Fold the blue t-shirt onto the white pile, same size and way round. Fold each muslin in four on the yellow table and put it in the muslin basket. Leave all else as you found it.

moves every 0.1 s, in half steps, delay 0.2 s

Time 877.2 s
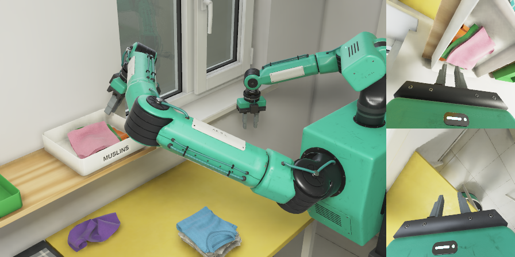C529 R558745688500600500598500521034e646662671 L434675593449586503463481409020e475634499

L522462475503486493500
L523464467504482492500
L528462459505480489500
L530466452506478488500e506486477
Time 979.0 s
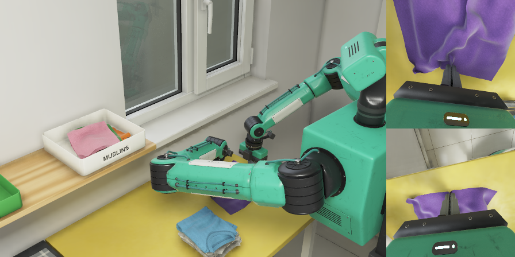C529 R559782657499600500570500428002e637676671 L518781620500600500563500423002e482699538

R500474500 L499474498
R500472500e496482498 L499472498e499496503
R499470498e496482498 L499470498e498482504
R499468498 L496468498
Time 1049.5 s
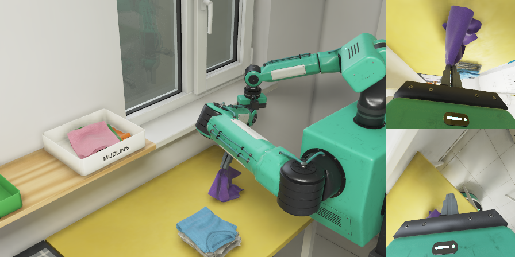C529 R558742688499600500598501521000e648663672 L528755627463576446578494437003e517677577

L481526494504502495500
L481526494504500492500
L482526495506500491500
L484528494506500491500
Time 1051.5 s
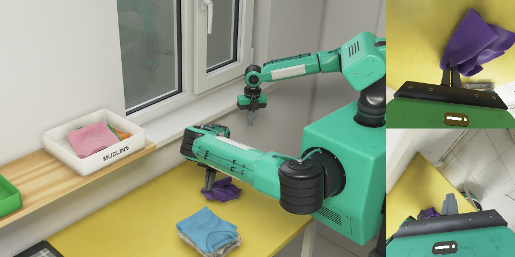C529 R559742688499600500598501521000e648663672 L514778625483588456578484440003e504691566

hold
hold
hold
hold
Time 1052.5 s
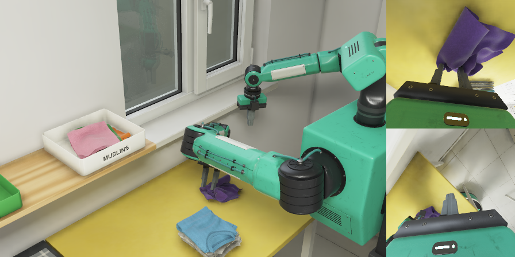C529 R559742688499600500598501521000e648663672 L514776626483588455578484439035e504691567

L507470507506502498500
L507468507511504498500
L508464509515504497500
L511468509517504496500
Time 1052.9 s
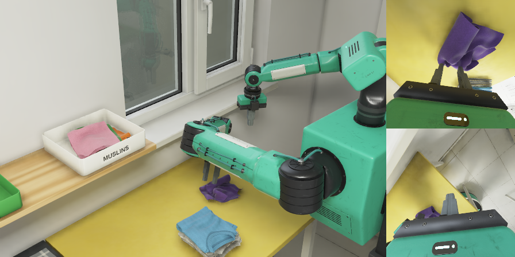C529 R559742688499600500598501521000e648663672 L516770629483589458577486438035e504688567

L513476508517504496500
L517484508517504493500
L522490507516506491500e487488487
L525492505516506491500
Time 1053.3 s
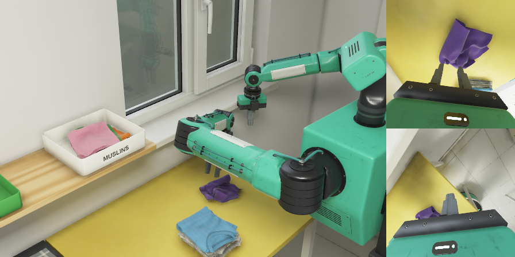C529 R559742688499600500598501521000e648663672 L518764631484594470575492434035e499683564

L531492503516506491500
L533492499515504490500
L533494499515504490500
L535496498513506491500
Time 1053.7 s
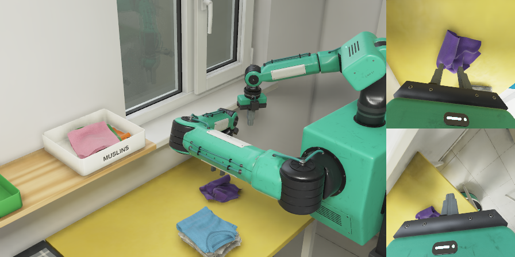C529 R559742688499600500598501521000e648663672 L524763633490598483572495430035e496680561

L537496497513504491500
L538496496512504492500
L534498493513504494500
L530498494511504495500
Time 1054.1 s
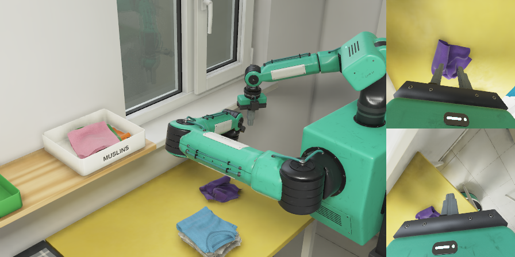C529 R559742688499600500598501521000e648663672 L532762633496600493569498428035e493681558

L525498495508502494500
L517498496
hold
hold
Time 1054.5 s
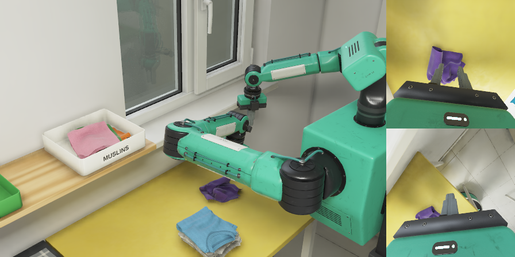C529 R559742688499600500598501521000e648663672 L538762632500600500567500426035e491682556

hold
L502504499500500500504
L502508499
L502512499
L502516499
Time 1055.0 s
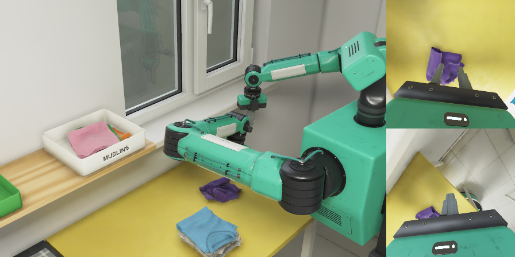C529 R559742688499600500598501521000e648663672 L539763632500600500567500426040e491682556

L503520498e506508505
L503520498
L502520499
L502524499
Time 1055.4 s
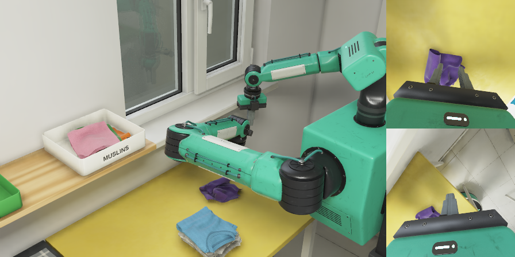C529 R559742688499600500598501521000e648663672 L539767632500600500567500426039e492684557

L502526499
L502524499
L501522497
L501522497
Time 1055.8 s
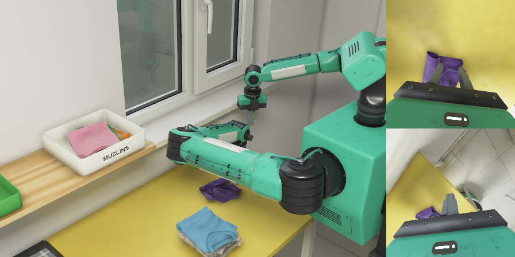C529 R559742688499600500598501521000e648663672 L539773633500600500568500426039e494687557

L501520497
L501516497
L501512497
L501510497
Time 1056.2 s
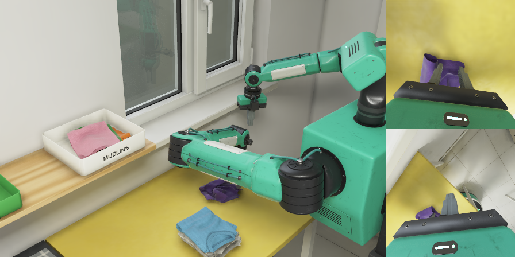C529 R559742688499600500598501521000e648663672 L540778633500600500568500426039e494691558

hold
hold
hold
L501502497
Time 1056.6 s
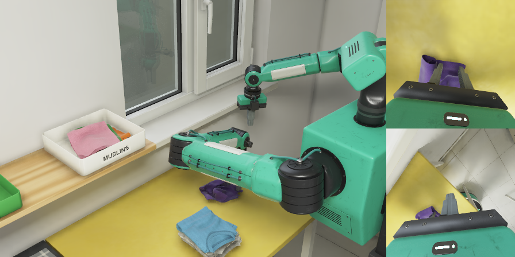C529 R559742688499600500598501521000e648663672 L540780633500600500568500426039e495692558

L501506497
L501508497
L499506498
hold
hold
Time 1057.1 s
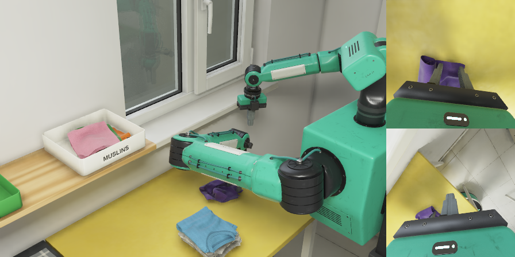C529 R559742688499600500598501521000e648663672 L540781633500600500568500426039e495693558

L499502498500502500497
hold
L501502497500500500497
hold
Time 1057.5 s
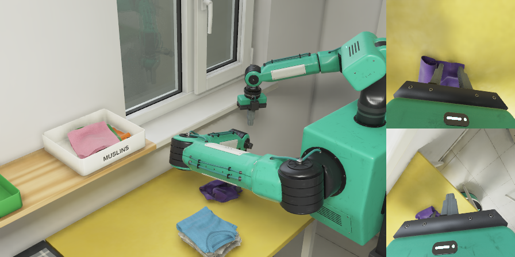C529 R559742688499600500598501521000e648663672 L540781633499600500567500426036e495693558

L499502496499500498497
hold
L499502496500500500497
hold
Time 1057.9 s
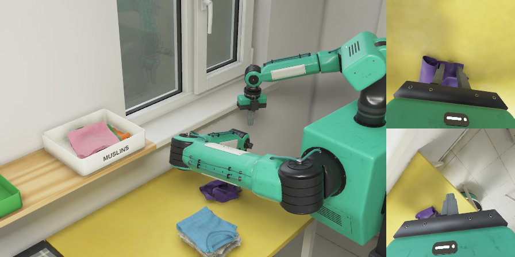C529 R559742688499600500598501521000e648663672 L540781633500600500567500426031e495693558

L501502497499500498497
hold
L499502496500500500497
hold
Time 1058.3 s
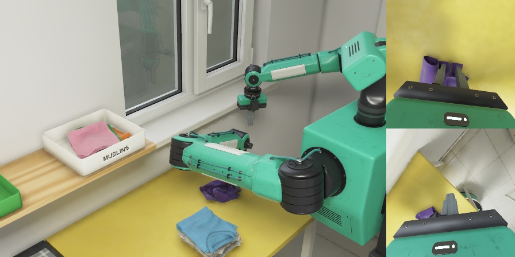C529 R559742688499600500598501521000e648663672 L540781633500600500567500426025e495693558

L501502497500500500497
hold
L499502496499500498497
hold
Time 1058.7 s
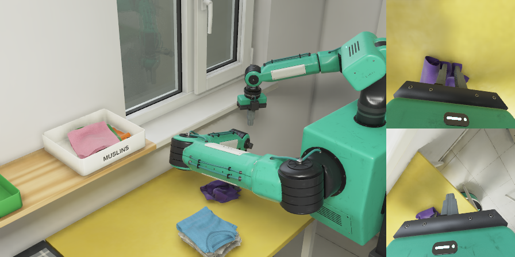C529 R559742688499600500598501521000e648663672 L540781633499600500567501426019e495693558

L499502496500500500497
hold
L499502496499498498497
hold
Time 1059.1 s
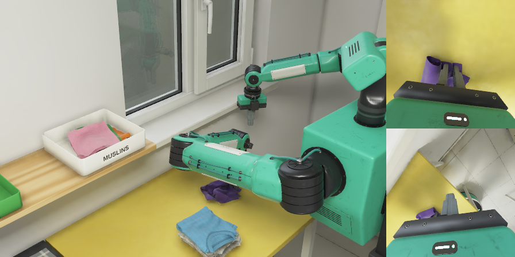C529 R559742688499600500598501521000e648663672 L540781633499600500567501426013e495693558

L501502497500500500497
hold
L499502496500500500497
hold
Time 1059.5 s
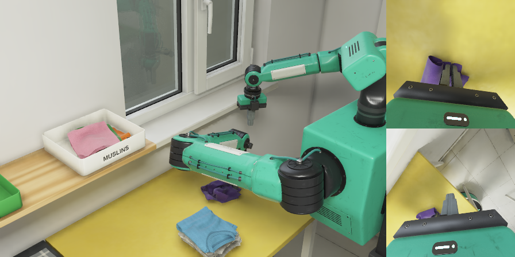C529 R559742688499600500598501521000e648663672 L540781633500600500567500426006e495693558

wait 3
L501502497500500500508
Le505496507
hold
hold
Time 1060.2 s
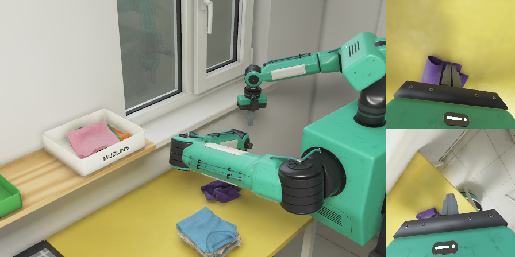C529 R559742688499600500598501521000e648663672 L540781633500600500567500426002e495693558

hold
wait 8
L499502496499500498490
hold
hold
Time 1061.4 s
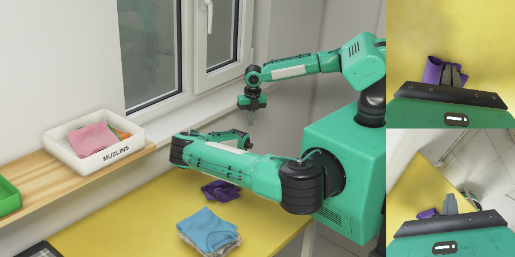C529 R559742688499600500598501521000e648663672 L540781633499600500567501426002e495692558

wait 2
L498496497
L498490497500498500500
L501484497
L501480497500498500500
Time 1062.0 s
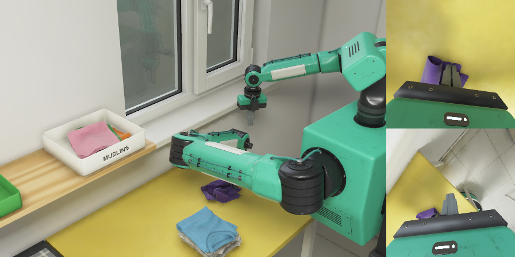C529 R559742688499600500598501521000e648663672 L540781633500600500567500426002e495692558

L499478498500496500500
L499476498
L500472500500498500500
L499472498500496500500
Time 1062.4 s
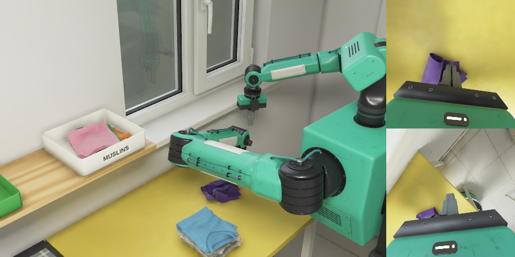C529 R559742688499600500598501521000e648663672 L540777633500600500569500427002e495690558

L499470498500496500500
L499468498500496500500
L500466500500494500500
L497466499500492500500
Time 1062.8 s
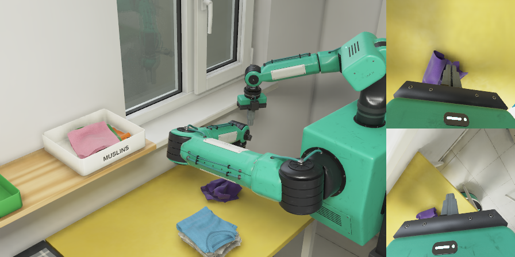C529 R559742688499600500598501521000e648663672 L539772633500600500570500429002e494687557

L497464499500490500500
L498462501500488500500e499480503
L497462502500486500500e501478502
L495460503500486500500e499482498
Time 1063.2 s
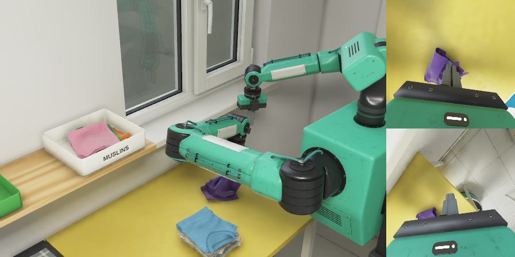C529 R559742688499600500598501521000e648663672 L539764634500600500574500433002e493684557

L493460505502486499500e498480501
L493462505500484500500e501484502
L494456509500484500500
L494456509501484502500
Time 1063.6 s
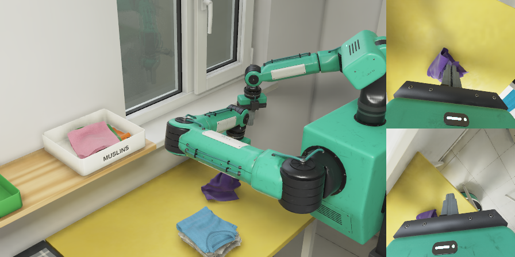C529 R559742688499600500598501521000e648663672 L538756635500600500581500441002e492678557

L493460507501484502500
L491454511500484500500
L491456511500482500500
L491456511500482500500
